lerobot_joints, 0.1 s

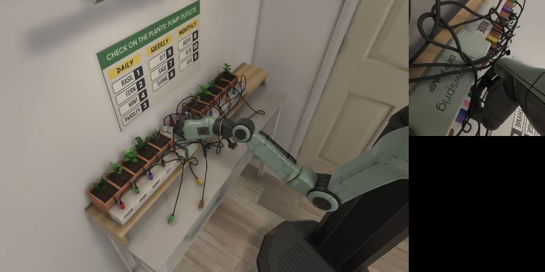R joints 67 13 104 20 -39 -100, 374 -635 179, -3 -98 -22, 100 -3 1, 0, tips 22 41 129, 25 66 132, 8 54 75, -13 52 67. Torso joints 580. Base. Camera 733 48 884, -39 -57 -72, -83 56 0
{"j1.pos": 66.7, "j2.pos": 12.8, "j3.pos": 104.1, "j4.pos": 20.1, "j5.pos": -38.5, "j6.pos": -100.0, "grip.pos": 0, "thumb_x.pos": 22.3, "thumb_y.pos": 41.3, "thumb_z.pos": 129.0, "index_x.pos": 24.8, "index_y.pos": 66.4, "index_z.pos": 131.6, "middle_x.pos": 8.5, "middle_y.pos": 54.0, "middle_z.pos": 75.3, "ring_x.pos": -13.4, "ring_y.pos": 51.7, "ring_z.pos": 67.0, "t1.pos": 579.8, "forward.pos": 0.0, "left.pos": 0.0, "turn_left.pos": 0.0}

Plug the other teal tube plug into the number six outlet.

{"j1.pos": 66.7, "j2.pos": 12.7, "j3.pos": 103.5, "j4.pos": 20.3, "j5.pos": -38.2, "j6.pos": -100.4, "grip.pos": 0, "thumb_x.pos": 24.3, "thumb_y.pos": 55.3, "thumb_z.pos": 122.0, "index_x.pos": 27.8, "index_y.pos": 53.4, "index_z.pos": 123.6, "middle_x.pos": 8.4, "middle_y.pos": 54.1, "middle_z.pos": 75.0, "ring_x.pos": -13.4, "ring_y.pos": 51.8, "ring_z.pos": 66.9, "t1.pos": 579.6, "forward.pos": 0.0, "left.pos": 0.0, "turn_left.pos": 0.0}
